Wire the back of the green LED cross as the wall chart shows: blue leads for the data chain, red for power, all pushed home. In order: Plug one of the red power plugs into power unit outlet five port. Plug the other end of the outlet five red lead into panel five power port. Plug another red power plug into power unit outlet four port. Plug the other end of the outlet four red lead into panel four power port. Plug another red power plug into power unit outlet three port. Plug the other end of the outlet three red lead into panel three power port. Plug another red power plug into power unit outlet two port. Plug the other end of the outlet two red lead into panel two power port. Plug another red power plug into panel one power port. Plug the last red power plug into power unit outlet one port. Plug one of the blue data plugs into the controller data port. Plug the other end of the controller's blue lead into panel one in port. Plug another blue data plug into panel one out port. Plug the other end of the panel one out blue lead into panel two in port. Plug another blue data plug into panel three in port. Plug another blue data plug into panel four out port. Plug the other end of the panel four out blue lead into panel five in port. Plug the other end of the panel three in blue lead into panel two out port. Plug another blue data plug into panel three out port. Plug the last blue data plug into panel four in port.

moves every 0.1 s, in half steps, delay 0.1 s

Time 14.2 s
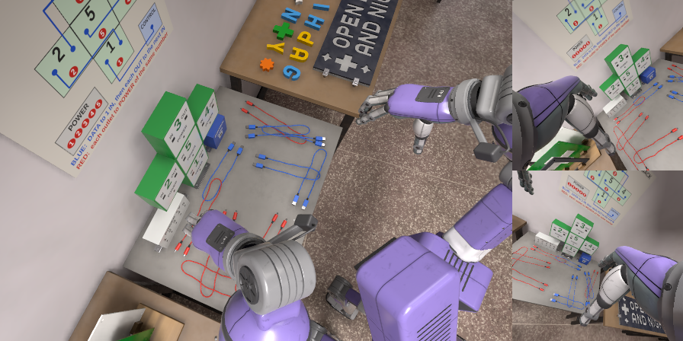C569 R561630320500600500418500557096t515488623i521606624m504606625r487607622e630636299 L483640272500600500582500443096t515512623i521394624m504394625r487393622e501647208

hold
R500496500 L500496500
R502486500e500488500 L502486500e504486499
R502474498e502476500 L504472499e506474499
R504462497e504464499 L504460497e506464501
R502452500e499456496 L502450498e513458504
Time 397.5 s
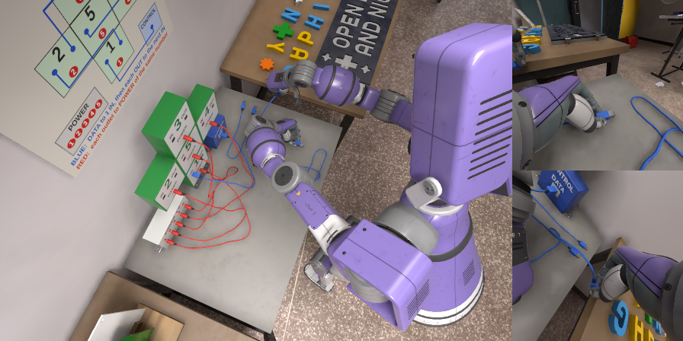C569 R519748427520594528406510534003t515534624i516559626m507545563r490543556e602709385 L535769385546584472446502416003t516468624i517444625m507457568r490460561e522699319

Rt500509497i502488496 L498462502t501488496i501511496m500500497e449496468
L500456500t501490497i500509497m500500497r500499497e447492468
L502464498t502489497i501510497m500500497e462492475
R500500502 L500476500500498498500t502490498i501509497m500499498e481496487
L500488500i502510497r500499499e491496494
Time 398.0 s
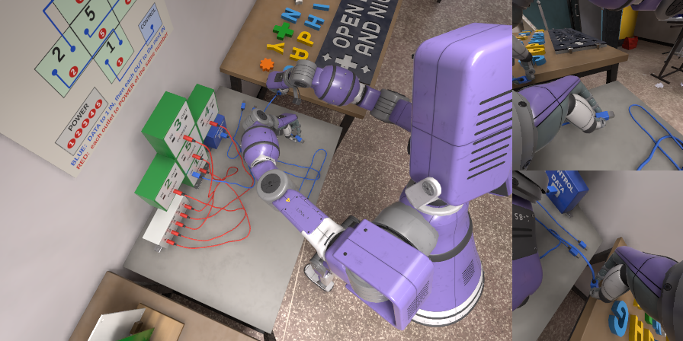C569 R519748427520594528406510534003t515534624i516559626m507545563r490543556e602709385 L535760385545585472446502416003t516468624i516443626m507456564r490459557e511698312

Lm500499499r500498499e498498498
Lt501490497
R500500500
hold
hold
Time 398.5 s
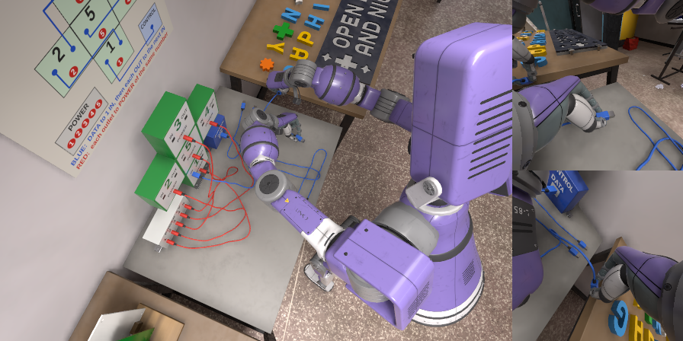C569 R519748427520594528406510534003t515534624i516559626m507545563r490543556e602709385 L535759385546584472446502416004t516468624i516443626m507455563r490457555e510698312

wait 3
R498496490502492500500 L491488494498488502500
R496492480506482501500 L479476488496472503500
R492486471508474500500 L467464478495458503500t502489497i501511496
R491484465508470500500 L464458475495450503500t502487496i502513495
R492484463511468502500 L460452473495444503500t502485495i502516494
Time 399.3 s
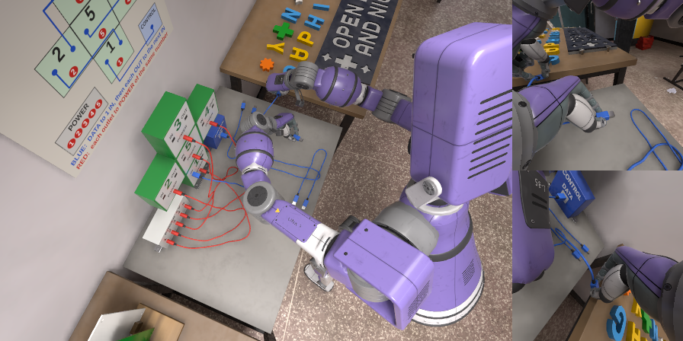C569 R518746424517593533403509524003t515534624i516559626m507545563r490543556e604710385 L531755383549585478462499408004t516468624i516443626m507455563r490457555e500698301

R492484461511466504500 L460450473494442501500t502483494i503517493
R492484463509466504500 L462450473492442500500t502481493i503519492e445446431
R492484463509466504500 L464450473492444500500t502479492i504521491
R492484463509466504500 L464450473491444498500
R492482463509466504500 L464452473491444498500
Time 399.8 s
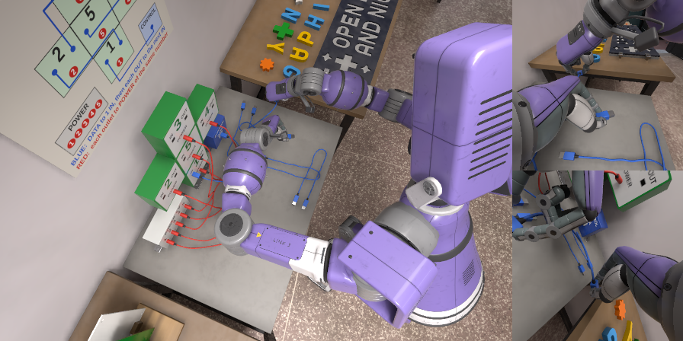C569 R515741414502589545400505495003t515534624i516559626m507545563r490543556e609710386 L521742377552585500512492401003t517467624i516443626m507455563r490457555e484686281

R491482463509466504500 L462452475491444498500
R493484465507466507500 L462452475491444498500
R493484467507468507500 L463454477493444497500
R494486471507472505500 L467458478495450497500
R495488476505478505500 L476468482495462497500
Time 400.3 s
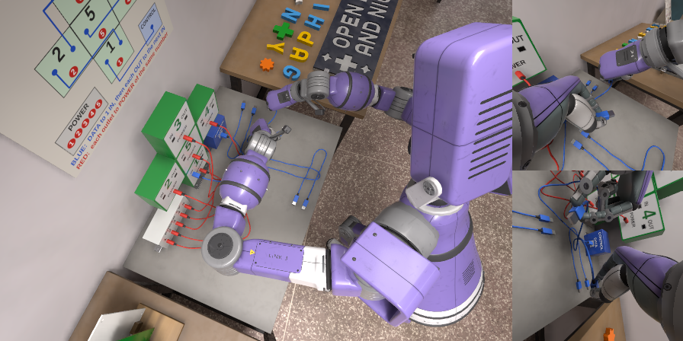C569 R512737405483585550406502465003t515534624i516559626m507545563r490543556e614709388 L511730371549585520558486420003t517467624i516443626m507455563r490457555e479679269

R497492486501486504500 L486480491495476497500
R499496494500492502500 L493492497498488498500t502483494i503518492
Lt501489497i502512496
R500500500500500500500 L498500498t501491498i502510497
hold
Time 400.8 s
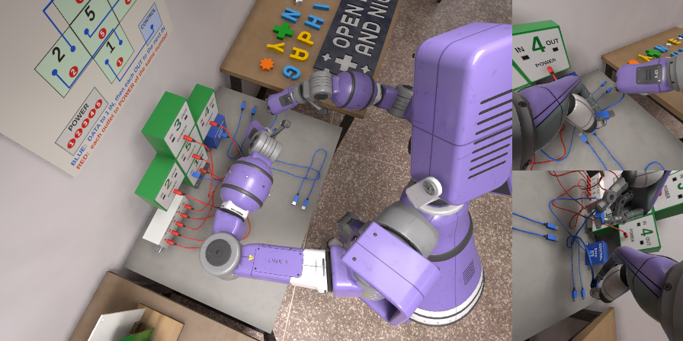C569 R511735401475583550411501454003t515534624i516559626m507545563r490543556e615709389 L507725369545585528573483434003t517467624i516443625m507455563r490457555e479678267

L500500500
hold
B500499503
B499496513
B498491528
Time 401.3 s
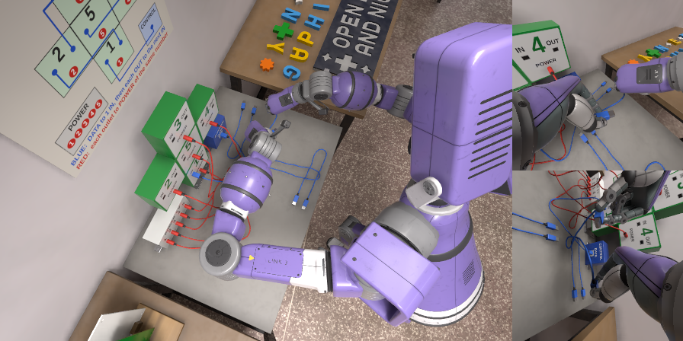C569 R511735401475583550411501454003t515534624i516559626m507545563r490543556e615709389 L507725369545585528573483434004t517468625i516443626m507455563r490457555e479678267

B497486542
B496481554
B495477564
B495475572
B495474574
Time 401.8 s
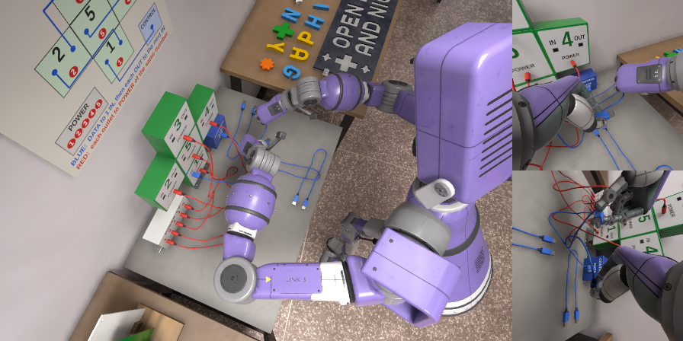C569 R499735390468583545420501440003t515534624i516559626m507545563r490543556e604709394 L501725357540585535583483446004t517468625i516443626m507455563r490457555e490678252

B496473577
B496474575
Rt502510497 B496477569
B496479562
B496483549
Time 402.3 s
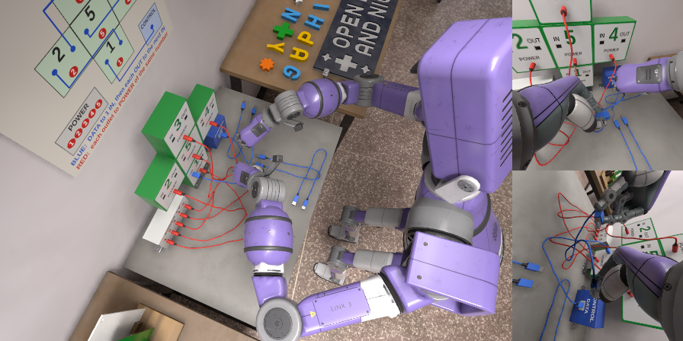C569 R485735368457583535439501421003t515534624i516559626m507545563r490543556e584709400 L495725337529585544594483470004t517468625i516443626m507455563r490457555e512678232

B497487537
B498492523
hold
hold
hold
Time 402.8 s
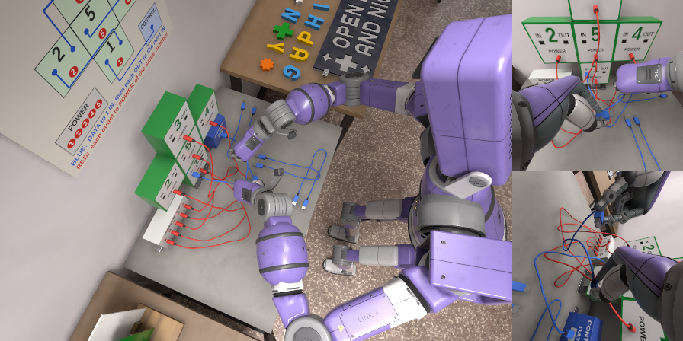C569 R480735357453583529449501414003t515534624i516559626m507545563r490543556e576709401 L494725327524585547597483482004t517468625i516443626m507455563r490457555e524678226

hold
hold
hold
hold
hold
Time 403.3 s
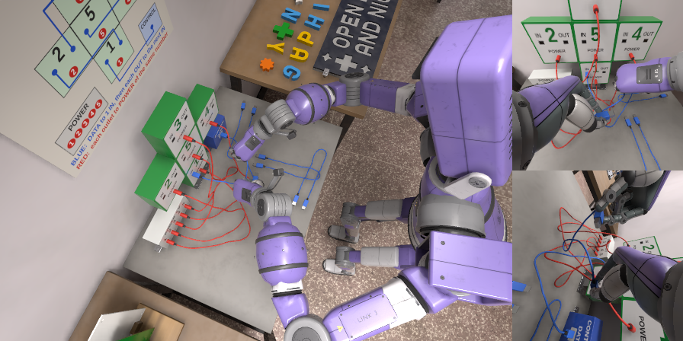C569 R480735357453583529448501414003t515534624i516559626m507545563r490543556e576709401 L494725327524585547597483481004t517468625i516443626m507455563r490457555e523678226

hold
hold
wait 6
R502500487501494504500 L488492490500486502500
R505500474504486509500 L473484479501470506500
R509500464505478513500 L461478467502456508500
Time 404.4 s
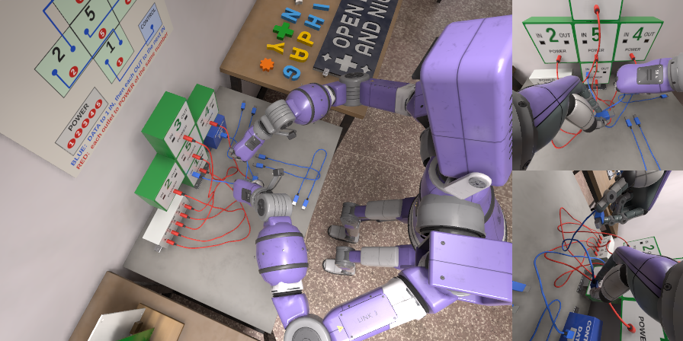C569 R480735356452583529450501414003t515534624i516559626m507545563r490543556e576709401 L493724327522585548597483485004t517468625i516443626m507455563r490457555e524678226

R510498459506474517500 L456474464500448508500t501489497i501511496
R509500455506472519500 L450472463498442509500
R509500453504472520500 L450470463498442511500t502487496i502513495e488490521
R509500453502474518500 L450470463496442511500t502485495i503515494e485488527
R509500455502474518500 L448470464496440509500t501482494i503517493e483490536
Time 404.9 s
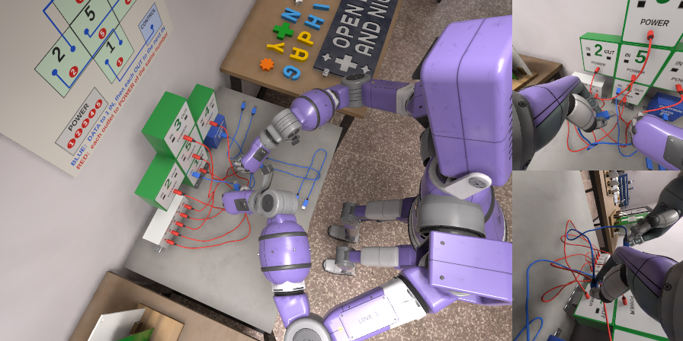C569 R482734345434573519470499404003t515534624i516559626m507545563r490543556e578710401 L480718318492586551595491530004t518468625i516443626m507455563r490457555e523678226

R507500456502472520500 L446470466494440509500t501481493i503519492e480490545
R507502456500472520500 L446472466493442507500t501479492i504521491e480488551
R507500456498472521500t501511497 L447470468491442508500e481488557
R507500456498472519500t501510497i501489496 L447470468491440506500e480486563
R507500462497476517500t501511497i501488496 L446476474491446506500e482486565
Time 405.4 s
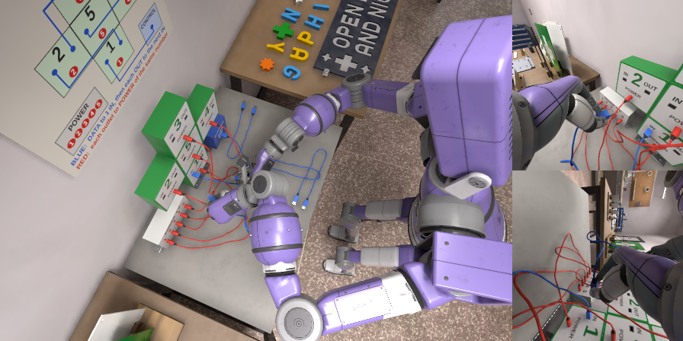C569 R484734332419559502495496400003t515534624i516559626m507545563r490543556e579711401 L465710307462586534566500575003t518467624i516444625m507455563r490457555e518675237

R505502466497478515500t501510497i501489496 L443482481493454506500e486488564
R504500479498486511500 L442492495495470503500e490490559
R502500489499492504500 L443504510496484501500e493494556
L442514518498492500500e497498554
L447514521
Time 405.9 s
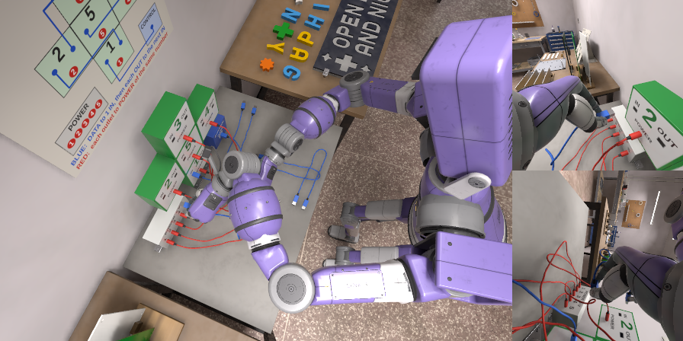C569 R485734325414550488511495401003t515534624i516559626m507545563r490543556e578710402 L450707303451586514537506593003t518467624i516443625m507455563r490457555e515672253

L459514519t500480493
L474508511
L487504507500502502500
L496500503t499486495i503515494
Lt498491498i502510497
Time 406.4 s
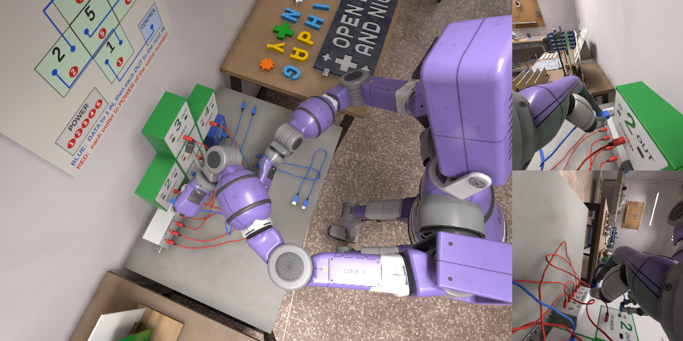C569 R485733325414550487512495401003t515534624i516559626m507545563r490543556e578709402 L441709307450586513536506593003t518467624i516444625m507455563r490457555e515672262

hold
hold
Lt500490497i501510496
hold
hold
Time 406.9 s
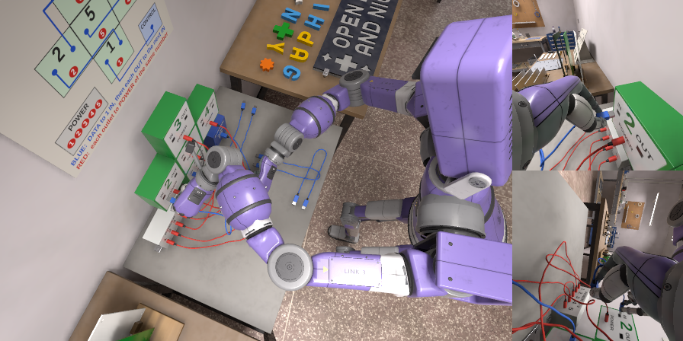C569 R485733324414550487512495401003t515534624i516559626m507545563r490543556e578709402 L441709307450586514536506593004t516468625i516443626m507455563r490457555e515672262

hold
L493502504
L485502505500502500500
L485500505
L490500502
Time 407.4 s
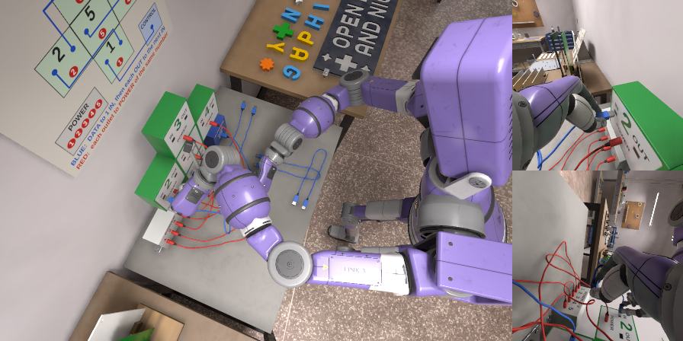C569 R485733325414550487512495401003t515534624i516559626m507545563r490543556e578709402 L439709308450586514537506593004t516468625i516443625m507455563r490457555e515672263

L494500501
hold
L498500502
L499500506
L497500505
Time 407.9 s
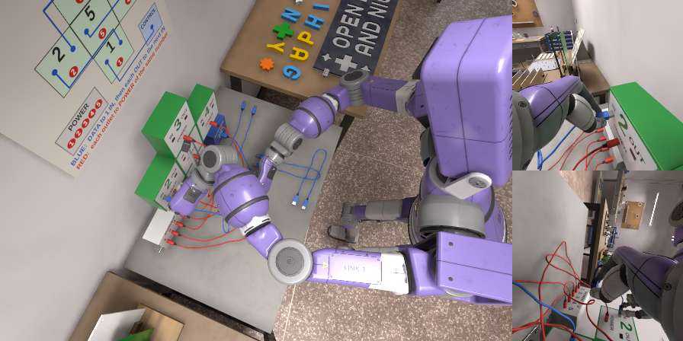C569 R485733324414550487512495401003t515534624i516559626m507545563r490543556e578709402 L438709308450586514537506593004t516468625i516443625m507455563r490457555e515672264

L494500501
Lt501488497i502512496
Lt502486496i502514495
Lt503484495i503516494
Lt503482494i503519492
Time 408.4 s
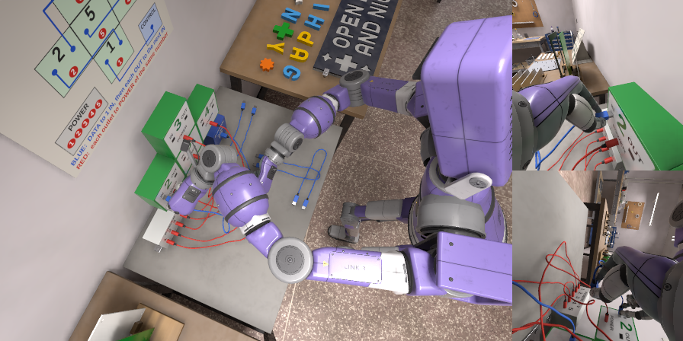C569 R485733324414550487512495401003t515534624i516559626m507545563r490543556e578709402 L437709308450586514537506593004t516468624i516443626m507455563r490457555e515672265

R500500498 L498500500t503479493i504521491
R503500495 L502500498 B502499500
R509500492 L507500493 B505497500
R512500489 L510502488 B508496500
R514500487 L512502487t503481493i504519492 B509495500
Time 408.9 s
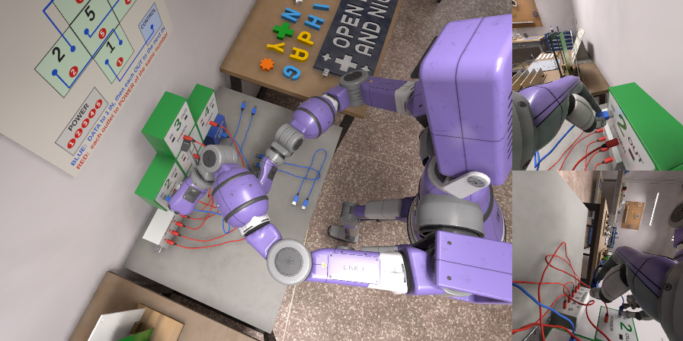C569 R485733324414550487512495401003t515534624i516559626m507545563r490543556e577710402 L437709308450586514537506593003t516467624i516443625m507455563r490457555e515672265

R514502487 L512502487t503479493i504521491 B509495500
R511502492 L509500492 B507496500
R504500497 L502500500t503480493i500523490
Li503522491
hold
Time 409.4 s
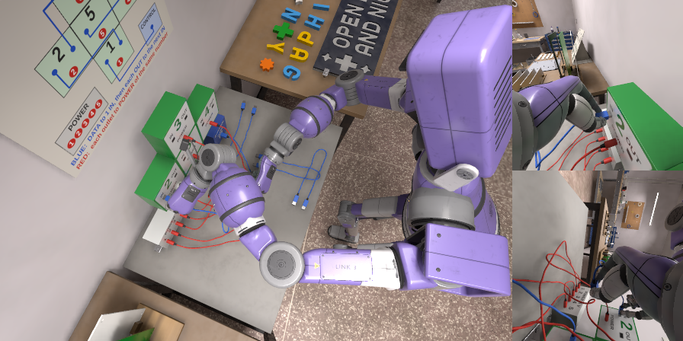C569 R484733325414550487512495401003t515534624i516559626m507545563r490543556e575712404 L437709309450586514537506593003t516467624i516443626m507455563r490457555e511673263

hold
Lt501486495i500516493
Lt501488496i499514494
Lt502486495i500516493
Lt502489497i501508497
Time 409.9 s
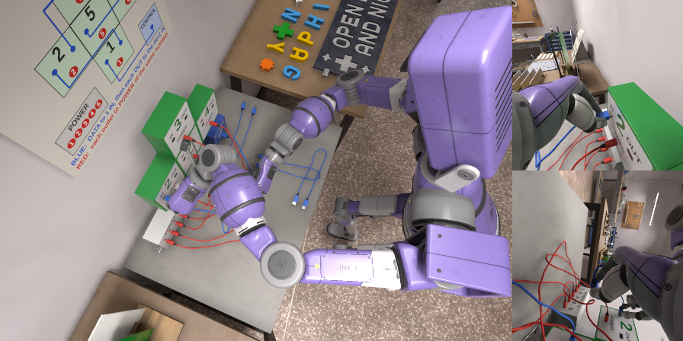C569 R485733324414550487512495401003t515534624i516559626m507545563r490543556e576712404 L437709309450586514537506593004t517469625i516444625m507455563r490457555e511673263

hold
hold
Rt501514496i503485495 L500500500500498500500t502486496i502513495
R500500498t501515495i503484494 L498498502500494500500t502485496i503514495
L493498506500486500500t502485495
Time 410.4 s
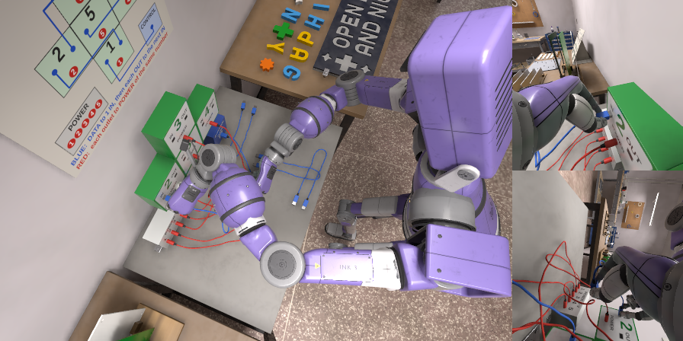C569 R485733324414550487512495401003t515534624i516559626m507545563r490543556e576712404 L437709309450586514536506593004t518468624i516444625m507455563r490457555e511673263

L487500509500480502500
L484500513500478502500t503482494i502518492
L480500514502480502500t505480493i503522490
L482502514502482502500t507477492i504525488
R498502500 L484502513500486502500t510475490i506528486
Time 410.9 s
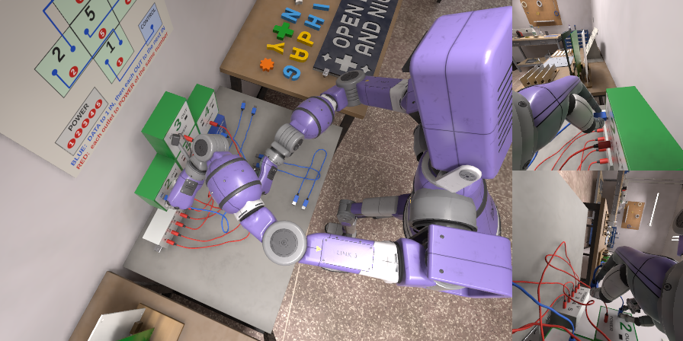C569 R485733324414550487512495401003t515534624i516558626m507545563r490543556e575712404 L435709310448585505519506598002t512466623i516442626m507455563r490457555e512672274

L489500508500498502500t510472488i506530484
L489498504500510502500t511472488i507532483
L488500500500514502500
L488502500500514502500t512472488
L489504504500504502500
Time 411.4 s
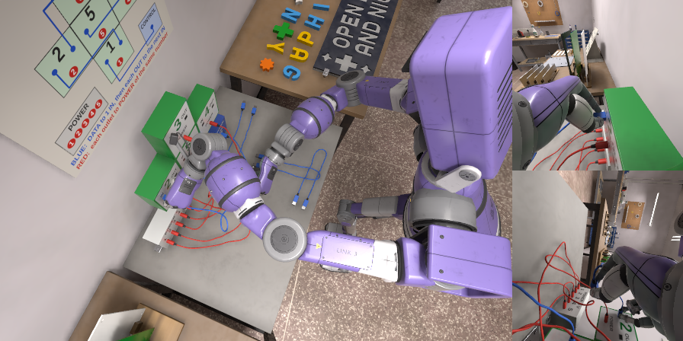C569 R485733324414550487512495401003t515534624i516558626m507545563r490543556e576712404 L434709310448585506521506598002t512465623i516442626m507455563r490457555e513672276

L489504506500494502500
hold
L489502506t513472487
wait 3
Lt514472488i507531484
R495504503
hold
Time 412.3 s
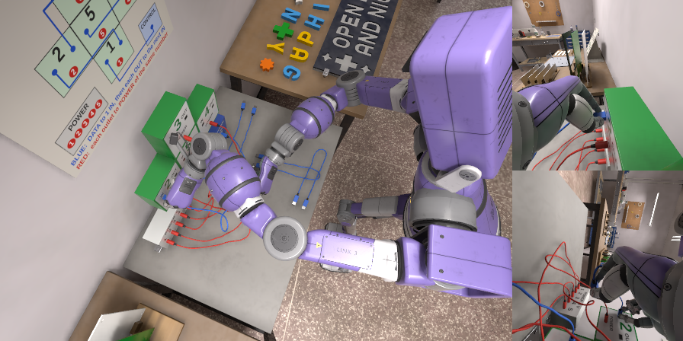C569 R485733324414550487512495401003t515534624i516559626m507545563r490543556e576712404 L434709310448585505520506598001t512465623i516442626m507455563r490457555e513672277

hold
Lt506471487i507532483
hold
hold
L491502506
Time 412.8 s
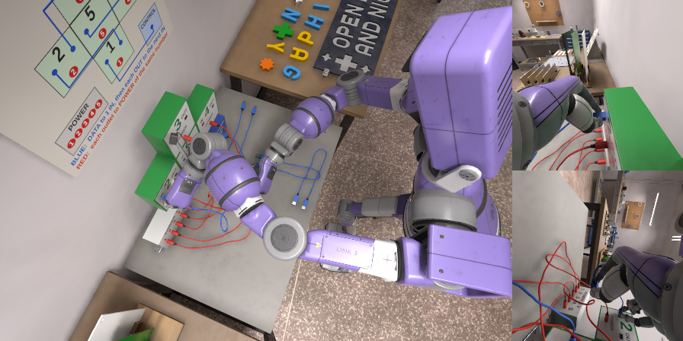C569 R485733324414550487512495401003t515534624i516559626m507545563r490543556e575712404 L434709310448585505519506598001t510465623i516442626m507455563r490457555e513672277

hold
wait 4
L494502501500510500500t509472487
L498502498500518500500
L501502496500522500500
L503500493500522498500
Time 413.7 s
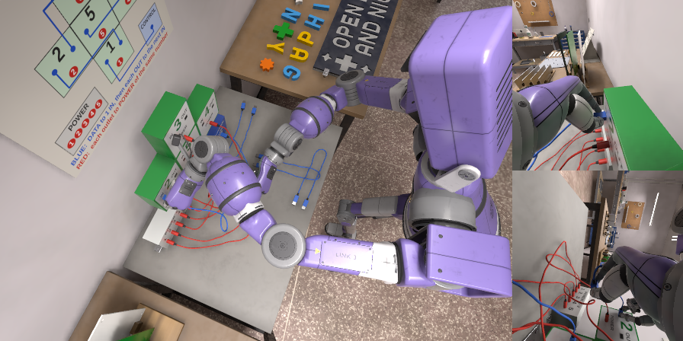C569 R484734324414550487512495401003t515534624i516559626m507545563r490543556e575712404 L434709310448585509527506596002t513465623i516442626m507455563r490457555e512672273

L501500496500514498500
Lt505470486i506530484
hold
Lt504476491i505524490
Lt502484495i502516494m500499499
Lt502486496i502514495
hold
Lm500500501
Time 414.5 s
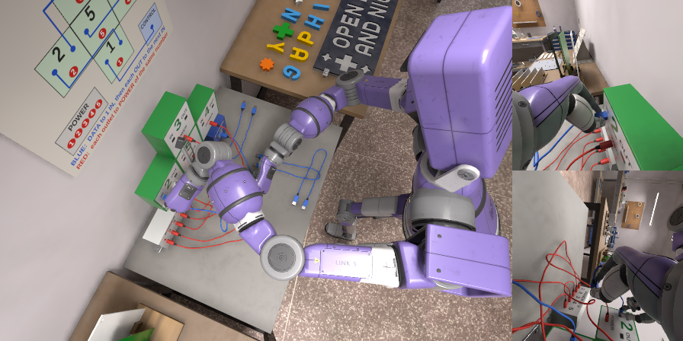C569 R484734324414550487512495401003t515534624i516559626m507545563r490543556e575712404 L435709310450586513534506594004t514467624i516443626m507454562r490457555e512673267

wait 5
Lt501484495
Lt501490497i502509497
Lt500498499i500502499
Lt500501500i500499500
Lt500501500i499499500
Lt500502500i500498500
Lt500502500i500498500
Lt500506500i499492500m500500502r500501503
Lt500504500i499493500m500502506r500502506
Lt501501500m500501504r500503507
Li500499500m499501506r500502506
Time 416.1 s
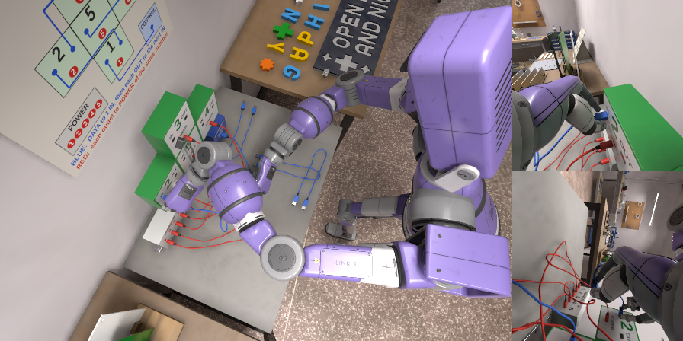C569 R484734324414550487512495401003t515534624i516559626m507545563r490543556e575712404 L435709310450586513534506594014t514474624i515435626m507455565r490458558e512673267

L504498499m499499504r500501504
L511490496500502500500r500500503e498490482
L521482492m500500502
R503498504500504500500 L533480491500504500500m500500502
R508498511500512498500 L542488496500508498500
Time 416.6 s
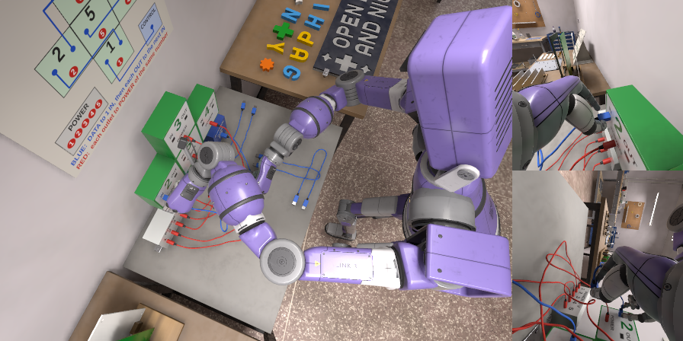C569 R484734324414550487512495401003t515534624i516559626m507545563r490543556e575712404 L437707309450586513535506593013t515473624i515433626m506455571r490460565e511672264

R517496521499524494500 L549514500499512494500m500500502
R523492532498536492500 L555538507498514492500
R529490543498544490500t502517494i503482493 L560560514498516490500
R526492548498546492500t502520493i503478491 L558562517498518492500m500501501e508528478
R516494548498544492500t503523491i504475489 L554560516498516492500i500501499e507524482
